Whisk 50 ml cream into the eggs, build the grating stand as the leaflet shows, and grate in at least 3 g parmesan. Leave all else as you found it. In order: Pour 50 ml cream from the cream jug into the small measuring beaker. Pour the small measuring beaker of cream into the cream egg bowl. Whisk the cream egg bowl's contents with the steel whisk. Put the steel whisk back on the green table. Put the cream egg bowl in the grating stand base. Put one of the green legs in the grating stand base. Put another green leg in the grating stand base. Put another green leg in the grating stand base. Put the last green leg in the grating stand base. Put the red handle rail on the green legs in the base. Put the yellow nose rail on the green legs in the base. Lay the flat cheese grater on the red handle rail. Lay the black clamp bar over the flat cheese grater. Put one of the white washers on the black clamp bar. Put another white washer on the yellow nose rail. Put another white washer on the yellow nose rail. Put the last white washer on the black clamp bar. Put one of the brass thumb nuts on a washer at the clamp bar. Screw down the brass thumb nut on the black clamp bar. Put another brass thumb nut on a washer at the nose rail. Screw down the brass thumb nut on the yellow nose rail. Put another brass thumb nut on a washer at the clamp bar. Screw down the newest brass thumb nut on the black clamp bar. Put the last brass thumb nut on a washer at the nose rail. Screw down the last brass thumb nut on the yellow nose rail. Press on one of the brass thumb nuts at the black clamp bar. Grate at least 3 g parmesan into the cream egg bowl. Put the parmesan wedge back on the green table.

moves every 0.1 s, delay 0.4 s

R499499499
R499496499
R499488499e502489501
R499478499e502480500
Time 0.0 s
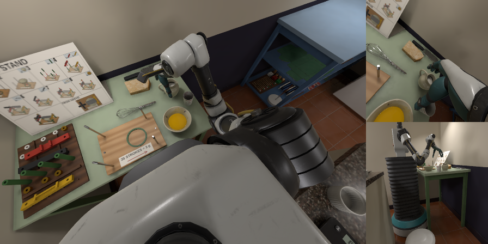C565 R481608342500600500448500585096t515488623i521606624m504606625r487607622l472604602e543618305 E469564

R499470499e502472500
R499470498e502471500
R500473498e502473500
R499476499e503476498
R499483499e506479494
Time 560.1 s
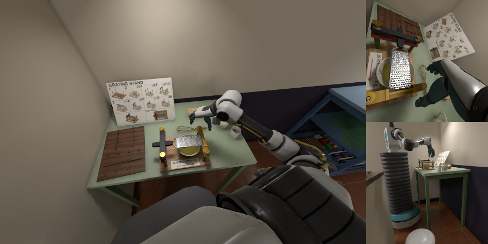C549 R524629357503600502415501553090t515494624i521599625m504599625r487600622l472599605e596602289 E474549

R502513550501520498500
R502514551501521498500
R502514552501521498500
R502515552502521499500
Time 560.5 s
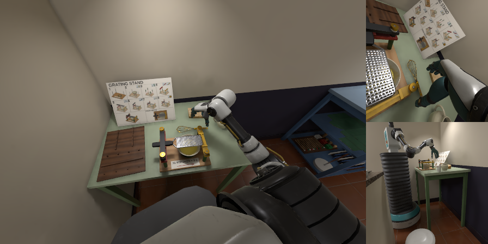C549 R525633373504600502431501573090t515494624i521599625m504599625r487600622l472599605e576617292 E474549

R503516552502521499500
R503516550502521499500
R503517547502521498500
R503518543502521498500
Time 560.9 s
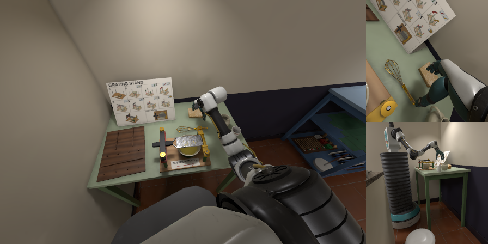C549 R526639392505600501453502588090t515494624i521599625m504599625r487600622l472599605e556620300 E474549

R503520535502520498500
R503519527502519499500
R502513515502513499500
R502505506
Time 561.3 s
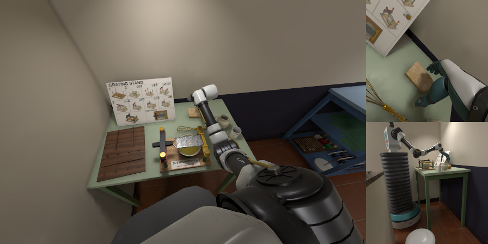C549 R527645408506600500475502597090t515494624i521599625m504599625r487600622l472599605e546616307 E474549

hold
hold
hold
hold
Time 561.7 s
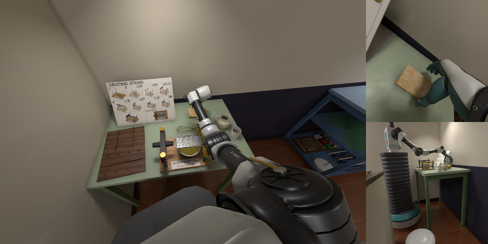C549 R528652417507600499496501600090t515494624i521599625m504599625r487600622l472599605e536610313 E474549

R500513500500499500500
R501526500500497500500
R501534499
R502528499
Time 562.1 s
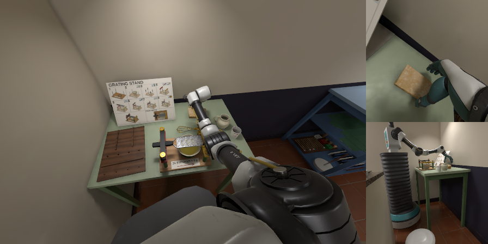C549 R528652417508600500496500600090t515494624i521599625m504599625r487600622l472599605e536610314 E474549

R501523499
R501517499
R500509499
hold
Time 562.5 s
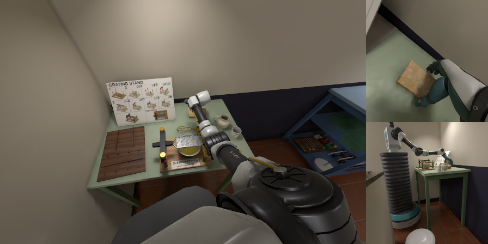C549 R529661418508600500493500600090t515494624i521599625m504599625r487600622l472599605e535610314 E474549

hold
R500498498
hold
hold
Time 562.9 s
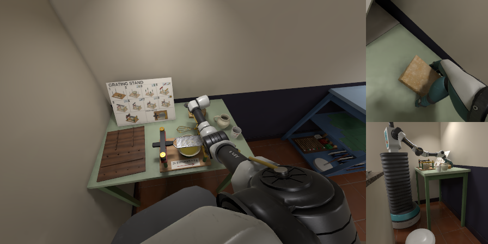C549 R529668418508600500493500600090t515494624i521599625m504599625r487600622l472599605e534610314 E474549

hold
R501498498
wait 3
Rt500505500i500494500m500495500r500496500l500496502
hold
Rt500505500i500495500m500495500r500496500l500496502
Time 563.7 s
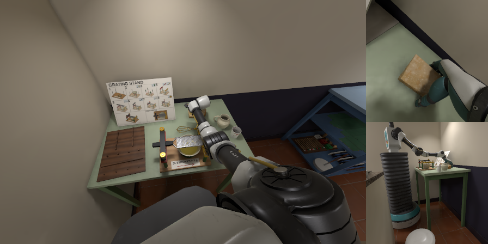C549 R530668418508600500493500600090t515494624i521599625m504599625r487600622l472599605e535610314 E474549

Rt500505500i500495500m500495500r500496500l500496502
Rt500505500i500494500m500495500r500496500l500496502
Rt500505500i500494500m500495500r500496500l500496501
Rt500505500i500494500m500495500r500496500l500496501
Rt500505500i500494500m500495500r500496500l500496500
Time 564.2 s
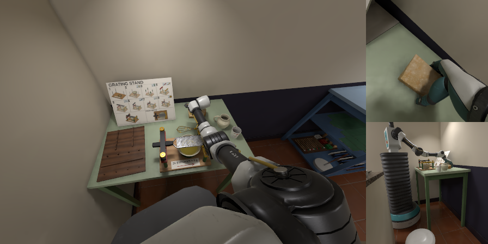C549 R530668418508600500493500600079t515500624i521593625m504594625r487596622l472595607e535610314 E474549

Rt500505500i500499500m500495500r500495500l500498500
Rt500499500m500495500r500495500l499505499
Rm500495500r500495500
Rt500515500i500492500m500497500r500493500
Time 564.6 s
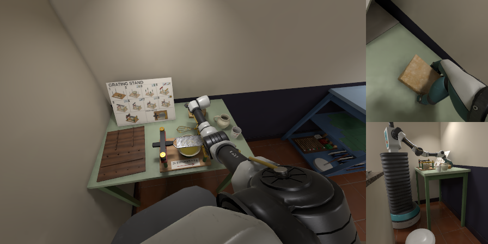C549 R530668418508600500493500600066t515505624i521586625m504587625r487590622l473585610e535610314 E474549

Rt501532496i500484499m500494499l500502499
Rt502544491i500478497m500490498
Rr500495499
Rt502542491i499477497m500487498l499502500
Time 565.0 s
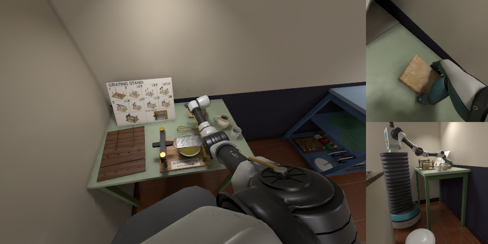C549 R530668418508600500493500600065t516505624i521585625m504584626r488584622l472588609e535610314 E474549

R499497499i499476497r500494499
Rt502542490
hold
hold
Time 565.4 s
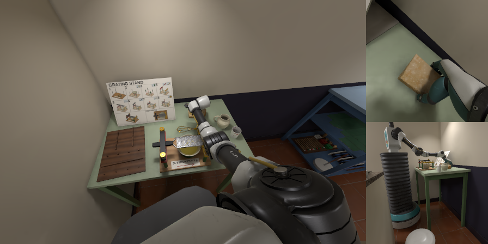C549 R530668418508600500493500600062t516508625i521585625m504584625r487583622l473586610e535610314 E474549

hold
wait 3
R499487498500499500500
R499476497500497500500t500541490m501487497l500499500
R498468494501491499500
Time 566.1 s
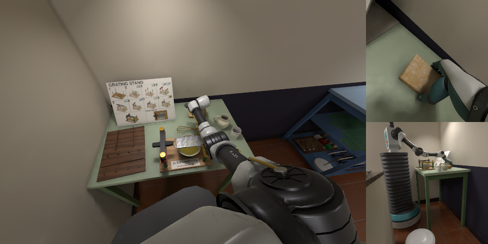C549 R529668418508600500493500600062t516508625i521585625m504584626r487583621l472588609e535610314 E474549

R496467488501484499500
R494470481500480499500r501494500l500499500
R493471477500478500500
R491474474500478500500
R489476472500478499500
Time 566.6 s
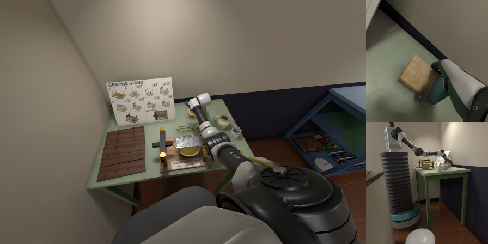C549 R529661416508600501487500599062t516508625i521585625m504584625r487583621l472587610e538612311 E474549

R488477470499478499500
R487477467499478499500
R488478465499479500500
R486478463499479500500
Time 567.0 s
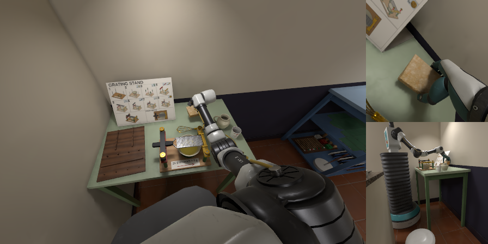C549 R527652410508600503463500593062t516508624i521585626m504584625r488583622l472586610e544616308 E474549

R486479461499478500500
R484479460499478500500
R484480458499478500500
R482479456499478500500
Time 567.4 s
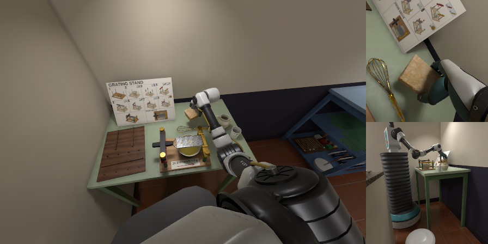C549 R522644397509599506436501577062t516508624i521585626m504584625r488583622l472586610e552619302 E474549

R481480454499478501500
R480480452498479501500
R480482451498479501500
R479483450498479501500
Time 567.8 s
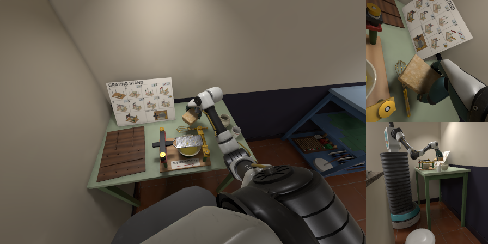C549 R516637382508599508417502556062t516508624i521585626m504584625r488583622l472586610e558621298 E474549

R479486450498478501500
R479489452499479502500
R480494455499479502500
R482500460499479502500
